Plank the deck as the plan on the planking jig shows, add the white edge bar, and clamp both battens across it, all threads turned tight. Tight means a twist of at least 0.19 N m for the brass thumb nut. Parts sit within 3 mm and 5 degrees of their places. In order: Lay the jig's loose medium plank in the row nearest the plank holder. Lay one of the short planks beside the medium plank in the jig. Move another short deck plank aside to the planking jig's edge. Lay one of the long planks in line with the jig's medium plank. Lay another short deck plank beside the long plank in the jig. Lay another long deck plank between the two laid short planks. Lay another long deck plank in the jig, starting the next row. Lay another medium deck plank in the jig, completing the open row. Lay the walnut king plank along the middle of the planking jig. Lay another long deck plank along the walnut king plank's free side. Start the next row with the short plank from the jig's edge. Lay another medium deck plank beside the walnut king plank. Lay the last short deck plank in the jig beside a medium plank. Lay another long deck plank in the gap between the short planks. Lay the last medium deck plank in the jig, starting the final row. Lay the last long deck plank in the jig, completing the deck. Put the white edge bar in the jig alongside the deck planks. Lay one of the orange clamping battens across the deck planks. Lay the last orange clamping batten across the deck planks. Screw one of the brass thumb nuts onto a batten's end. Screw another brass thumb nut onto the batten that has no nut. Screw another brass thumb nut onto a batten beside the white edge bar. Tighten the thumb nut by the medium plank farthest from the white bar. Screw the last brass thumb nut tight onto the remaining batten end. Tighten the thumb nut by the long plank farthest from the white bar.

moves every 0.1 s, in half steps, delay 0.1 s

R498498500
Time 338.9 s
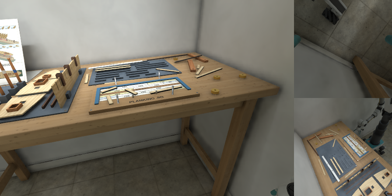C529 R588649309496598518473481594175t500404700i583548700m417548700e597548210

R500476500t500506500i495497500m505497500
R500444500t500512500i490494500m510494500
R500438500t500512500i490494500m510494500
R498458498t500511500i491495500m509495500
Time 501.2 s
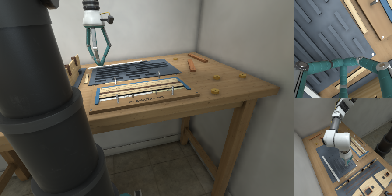C529 R439544418494600498414494449000t500496700i505504700m495504700e526475387

R398522579505552507500
R419542564505540505500
R444550541503528505500
R464544525504516503500
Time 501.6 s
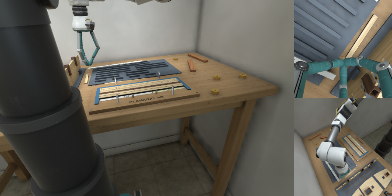C529 R423550431491600501404492475000t500496700i505504700m495504700e509477389

R482528512504508503500
hold
hold
Rt500505498
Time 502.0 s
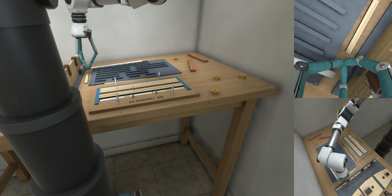C529 R421554433490599503403491478000t500496700i505504700m495504700e507478389

hold
R498500498
R499508496
R499516496
R499520496
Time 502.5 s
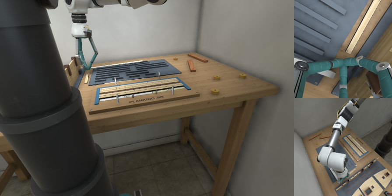C529 R421554433490599503403491478000t500496700i505504700m495504700e507478388

R498520498
R498516498
R499510496
R499504492i494496498
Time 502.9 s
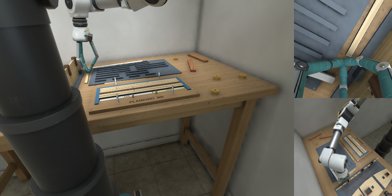C529 R421558432490599503403491478000t500496700i505504700m495504700e507479387

R502500486m506496498
R503498476i494497498
R507498467
R508498457
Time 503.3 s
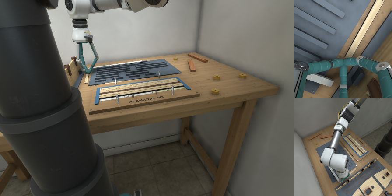C529 R421559430490599503403491478000t500496700i505504700m495504700e508480386

R511498451
R509498447
R510498445t500504498m506497497
R510500445
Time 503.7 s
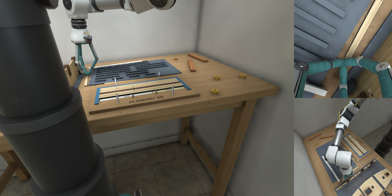C529 R423559422490599503403491478000t500496700i505504700m495504700e513482383

R509498447
R511498451
R508498457
R507498461
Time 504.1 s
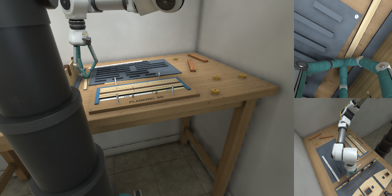C529 R425559413490599503403491478000t500496699i505504700m495504700e517484380

R505500462
R504498472
hold
R498494498
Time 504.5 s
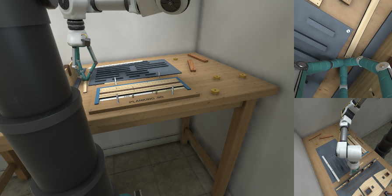C529 R427559407490599503403491478000t500496699i505504700m495504700e519485379

R497490504
R497478504
R498470502
R498474500
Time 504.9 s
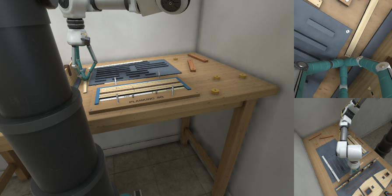C529 R426557408490599503403491478000t500496699i505504700m495504700e519484380

hold
hold
hold
R501482494m505497498
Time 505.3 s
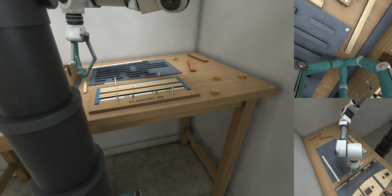C529 R426554408490599503403491478000t500496699i505504700m495504700e519484380

R506470485498498500500t500499499i499499498m501499499
R514468457495494503500t500489500i507504499m492504500
R524478431493488505500t500483500i513507500m487508500
R528488411491484507500i512507501
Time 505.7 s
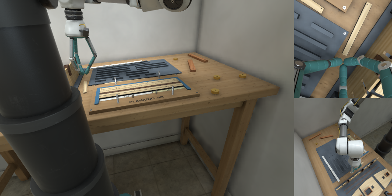C529 R428550402488599501404489475017t500484699i512507699m488508699e523484379

R528496411491484507500
R522508428491486507500i502501500m498501500
R513516451
R504514472t500501500m500499500
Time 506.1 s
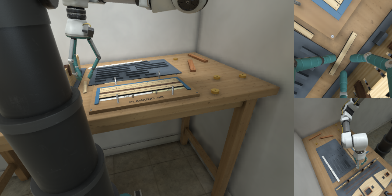C529 R433551389484599495407484468031t500478699i518511700m482512700e531485374

Ri500499500
hold
hold
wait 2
R498506498
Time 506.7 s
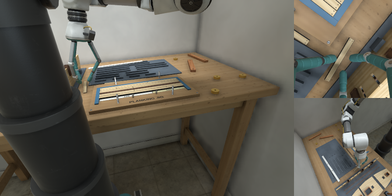C529 R433552387484599494407483467030t500479699i518510700m482511700e531486373

R497516495
R497524495
R495526495
R494522497
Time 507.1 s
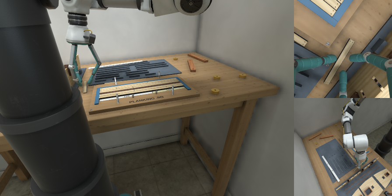C529 R432555387485599494407483467030t500479699i518510700m482511700e531487372

R494518497
R496514497
hold
R499504496
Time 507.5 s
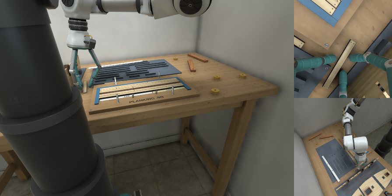C529 R432558387485599494407484467030t500479699i518510700m482511700e530487371

Rt500500501
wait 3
Rt500502500i497499500m502498500
Rt500505500i495498500m504497500
Ri495498500m504497500
Rt500504500i496497500m505498500
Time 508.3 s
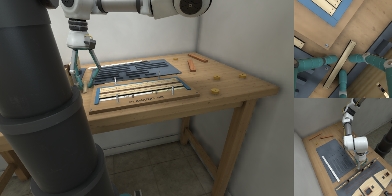C529 R432558387485599495407484467022t500483699i515509700m484509700e530487371

Rt500504500i496497500m505498500
Rt500504500i496497500m505498500
Rt500499500i495497500m504497500
Ri495497500m504497500
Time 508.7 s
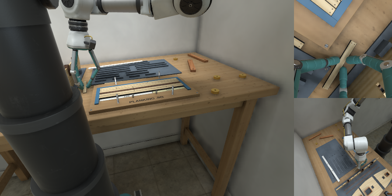C529 R432558387485599495407484467013t500487699i511507700m490507700e530487371

R498500498i495497500m505497500
Ri495496499m505497499
Ri495496499m505496499
Rt500503499i495496498m504496498
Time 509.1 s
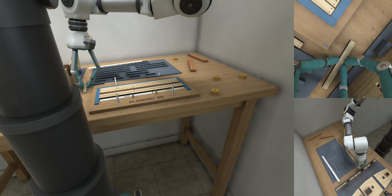C529 R432558387484599494407483467007t500484699i505504700m495504700e530487371

Rt500507498i491494496m508494496
hold
R500498498m508494496
R504482499t500506499i491494496m509494496
R508462499500498500500t500505499i490493496m510493496
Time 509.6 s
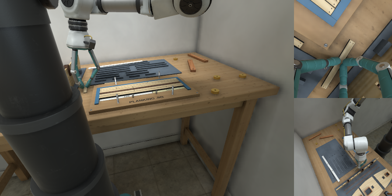C529 R432558387485599494407484467003t500487699i504503699m495503699e530487371

R525432495500490498500t500507498i489493495m511493495
R548416490503478496500t500509497i487493494m512493494
R586430479503462494500t500510496i486492493m514492493
R619458468505446495500t500511496i485491493m515491493
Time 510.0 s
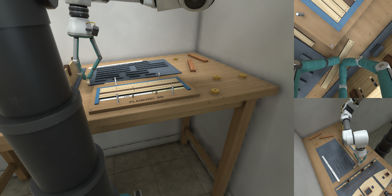C529 R440546386486599494411485457003t500487699i504502699m496503699e537482374

R643482461505432493500t500512496i484491492m516491492
R651492458507422491500
R651498458507416491500
R651498458509414491500
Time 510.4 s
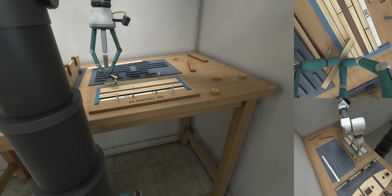C529 R467544379494600494438492422002t500487698i504503699m496503699e559469371

R651498456509414493500
R651498456511414495500
R651498456510418497500
R647498457508424497500
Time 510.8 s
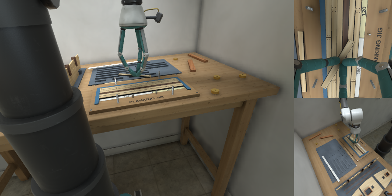C529 R494544373498600499485499401002t500487698i504503699m496503699e580449360

R632506462506438499500
R610514466506452499500
R578526476504468501500
R549530484502480500500
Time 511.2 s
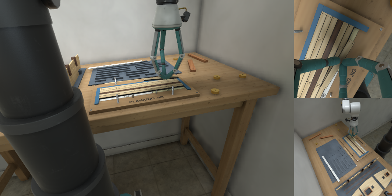C529 R515546367498600502518503402002t500487698i504503699m496503699e591429349

R523524493502490500500
hold
hold
hold
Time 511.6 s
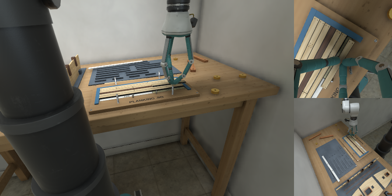C529 R518550367498600503522504403002t500487698i504503699m496503699e592428348

hold
hold
hold
R496500499
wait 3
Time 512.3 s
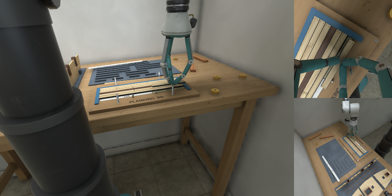C529 R518550367498600503522504402002t500487698i504503699m496503699e592428348

hold
R501502496506500499500
R501506494510500499500
R499514494510500499500
R499520496
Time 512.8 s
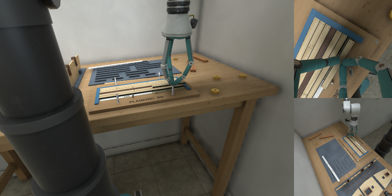C529 R519551367498600507522508403002t500487698i504503699m496503699e592429347

R496522497
R498520500
R500514500
R502508500500500498500
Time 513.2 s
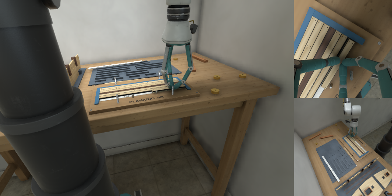C529 R518555367498600508522508403002t500487698i504503699m496503699e591431348

R502502502
R497498504
hold
hold
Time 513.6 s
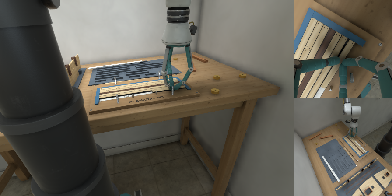C529 R519555368499600508522508403002t500487698i504503699m496503699e591432348

hold
Rt500511496m516491493
Rt500507497i491494495m509495495
R500496498t500498500i504502499m496502499
Rt500493501i513507501m487507501
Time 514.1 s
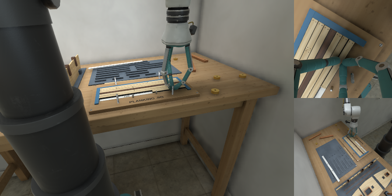C529 R519555368499600508522508403003t500487698i504503699m496503698e591432348

Rt500491501i513508501m487507501
R496498497t500494501
hold
R496496497t500502500i498498500m502499500
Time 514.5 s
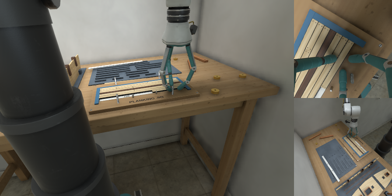C529 R519555368499600508522508403028t500479699i517511699m482510699e591432348

R494480499500498500500t500505500i496497500m503498500
R486462502500496500500m503498500
R462442511498488502500t500504500i496498500m503498500
R435436521495480505500t500505500i496498500m503498500
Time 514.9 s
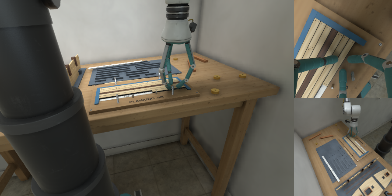C529 R517551368499600508524508403020t500483699i514508699m485508699e591430348

R398450537491470509500i496498500m503498500e476540541
R372474551488462511500t500504500i496498500m503499500e453576566
R355490559484454512500t500504500i496498500m503499500
R350498560482450512500t500504500i496498500m503498500
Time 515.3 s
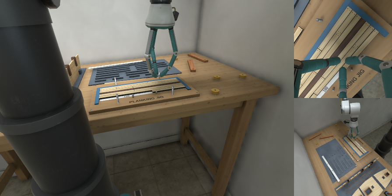C529 R499544375493600502541505409010t500489699i509505699m489506699e583442359

R349498560481448509500t500504500i496497500m503498500
R349498560481446509500t500504500i496497500m503498500
R347498558481448507500t500505500i497498500m503498500
R351502556483452506500m503498501
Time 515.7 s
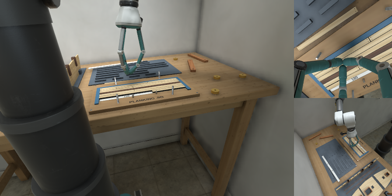C529 R473544385489598486568497426001t500494700i505503700m493504699e562459376

R370520547487462504500m504498500
R396538538490470503500m505498499
R430548523494480501500t500506498i493495497m506497497
R456544512498488502500
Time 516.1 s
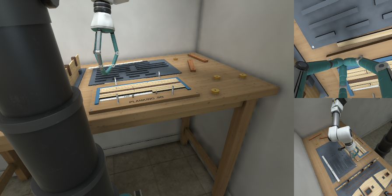C529 R451548393491596475583493444000t500495700i505504700m494503700e540468387

R477528503t500506498
hold
R496502497
R498500498500500500500
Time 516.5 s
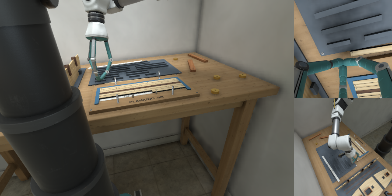C529 R447553394492596474585493447000t500495700i504504700m494503700e537469387

hold
hold
R500506498
R500514498
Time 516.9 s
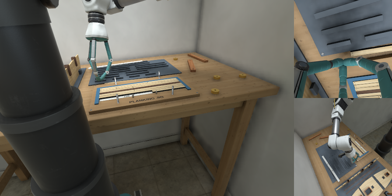C529 R447553394492596474585493448000t500495700i504504700m494503700e537470387

R498520498
R498520498
R498516498
R500510498t500505498
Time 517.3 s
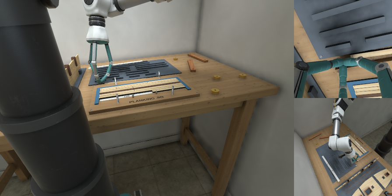C529 R447557394492596473585493448000t500495700i504504700m494503700e536471386

R506504501i494496497
R512502502
R522500503
R530498504
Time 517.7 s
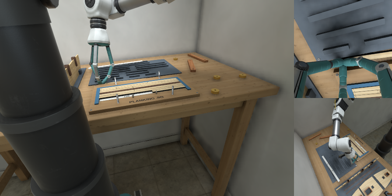C529 R448558394492596474585493447000t500495700i504504700m494503700e537471386

R542498506
R549498509
R553498509
R555498510
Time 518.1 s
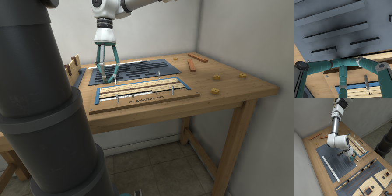C529 R456558396492596474585493447000t500495700i504504700m494503700e544468384

R553498509t500504498
R553498509
R555498512
R555498510
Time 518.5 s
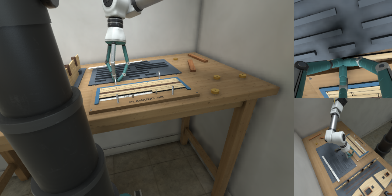C529 R466558398492596474585493448000t500495699i504504700m494503699e551465381

R555498510
R555498510
R553498509i495497498
R553498509
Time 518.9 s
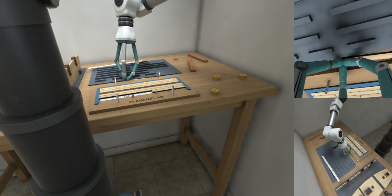C529 R476558400492596474585493447000t500495699i504504700m494503699e557462378

R553498509
R555498512
R555498512
R555498510
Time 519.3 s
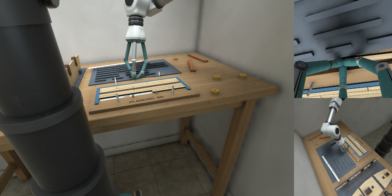C529 R485558402492596474585493448000t500495699i504504700m494503699e563459376

R553498509
R555498510
R553498509
R553498509t500504498
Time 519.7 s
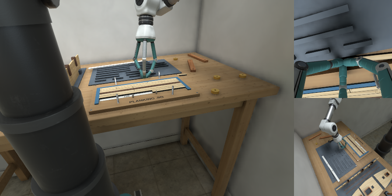C529 R495558405492596474585493448000t500495699i504504700m494503699e568455373

R541498508
R532498504
R528498504m506497498
R530498504
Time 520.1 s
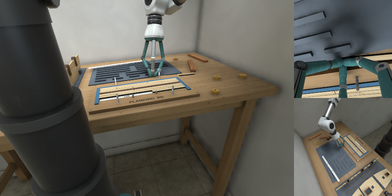C529 R503558406492596474585493448000t500495699i504504700m494503699e571453371

R524498503
hold
R498494498
R492488497
